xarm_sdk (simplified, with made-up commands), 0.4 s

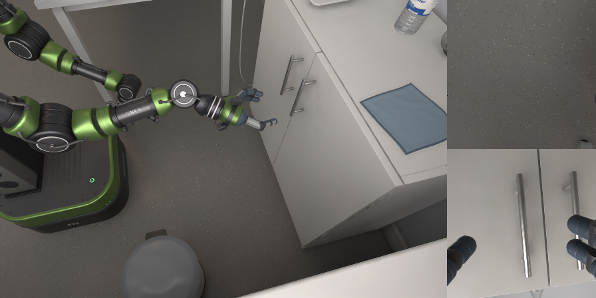R 808 -247 682, 91 16 -38, -17 99 0, 80, tips 0 -49 145, 12 47 147, -12 48 146. L 384 71 304, 22 0 -97, -97 0 -22, 126, tips 0 75 145, 12 -74 147, -12 -74 147. Camera 571 -688 1304, 12 47 -87, 97 -24 1
right.set_servo_cartesian([807.6, -247.1, 681.7, 179.8, 67.9, -170.5])
right.set_gripper_position(536)
right.move_thumb(0.0, -49.1, 145.2)
right.move_index(11.5, 47.5, 146.7)
right.move_middle(-11.5, 47.6, 146.5)
left.set_servo_cartesian([383.7, 70.8, 304.2, -167.1, 0.0, -90.0])
left.set_gripper_position(850)
left.move_thumb(0.0, 75.2, 145.4)
left.move_index(11.5, -74.1, 146.5)
left.move_middle(-11.5, -74.1, 146.5)

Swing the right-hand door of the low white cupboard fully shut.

finish()
